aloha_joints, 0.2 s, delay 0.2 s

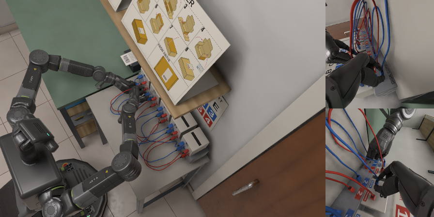R joints 120 3 -121 81 40 -22 20, 655 130 126, 83 -1 -56, 1 100 0, 7, tips 15 29 125, 16 58 126, 6 45 65, -10 42 57, -21 41 52. L joints 92 60 -100 94 123 -8 -112, 656 241 43, 89 0 -46, 0 100 0, 5, tips 15 -33 124, 16 -62 125, 7 -45 64, -10 -43 58, -22 -41 52. Torso joints 182. Base. Camera 269 -489 1544, 27 32 -91, 86 -50 8
[1.614, 1.041, -1.738, 1.639, 2.151, -0.135, -1.962, 0.06, 0.015, -0.033, 0.124, 0.016, -0.062, 0.125, 0.007, -0.045, 0.064, -0.010, -0.043, 0.058, -0.022, -0.041, 0.052, 2.099, 0.055, -2.110, 1.406, 0.706, -0.380, 0.341, 0.07, 0.015, 0.029, 0.125, 0.016, 0.058, 0.126, 0.006, 0.045, 0.065, -0.010, 0.042, 0.057, -0.021, 0.041, 0.052, 0.182, 0.000, 0.000, 0.000]

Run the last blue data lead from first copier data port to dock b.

[1.617, 1.013, -1.698, 1.571, 2.194, -0.240, -1.953, 0.00, 0.016, -0.042, 0.122, 0.017, -0.054, 0.123, 0.006, -0.045, 0.064, -0.010, -0.043, 0.058, -0.022, -0.041, 0.052, 2.092, 0.043, -2.120, 1.335, 0.844, -0.295, 0.205, 0.00, 0.016, 0.038, 0.122, 0.017, 0.049, 0.124, 0.006, 0.045, 0.065, -0.010, 0.043, 0.057, -0.022, 0.042, 0.051, 0.182, 0.000, 0.000, 0.000]
